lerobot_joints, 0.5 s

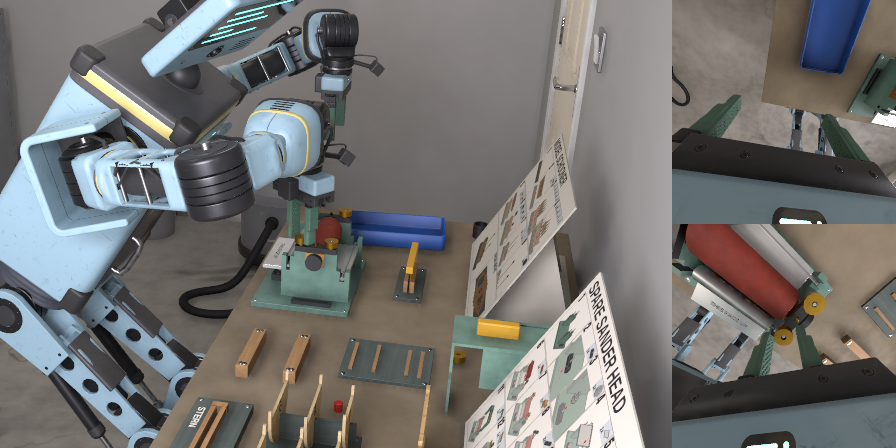R joints 139 39 -92 123 106 -90 30, 406 -134 133, 0 2 -100, 80 -60 -1, 32. L joints 141 63 -78 125 -66 108 -114, 386 281 211, 0 0 -100, 0 -100 0, 110. Torso joints 319. Base. Camera 699 -1559 752, -15 91 -38, 98 18 4
{"right_j1.pos": 139.5, "right_j2.pos": 39.3, "right_j3.pos": -91.6, "right_j4.pos": 123.2, "right_j5.pos": 105.9, "right_j6.pos": -89.5, "right_j7.pos": 30.4, "right_grip.pos": 29, "left_j1.pos": 141.4, "left_j2.pos": 63.0, "left_j3.pos": -78.2, "left_j4.pos": 124.8, "left_j5.pos": -66.1, "left_j6.pos": 107.6, "left_j7.pos": -113.5, "left_grip.pos": 100, "t1.pos": 318.7, "forward.pos": 0.0, "left.pos": 0.0, "turn_left.pos": 0.0}

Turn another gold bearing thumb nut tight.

{"right_j1.pos": 136.9, "right_j2.pos": 39.0, "right_j3.pos": -88.4, "right_j4.pos": 123.2, "right_j5.pos": 104.7, "right_j6.pos": -92.1, "right_j7.pos": -34.4, "right_grip.pos": 29, "left_j1.pos": 141.5, "left_j2.pos": 63.0, "left_j3.pos": -78.1, "left_j4.pos": 124.7, "left_j5.pos": -66.0, "left_j6.pos": 107.7, "left_j7.pos": -113.5, "left_grip.pos": 100, "t1.pos": 317.8, "forward.pos": 0.0, "left.pos": -0.1, "turn_left.pos": 0.0}
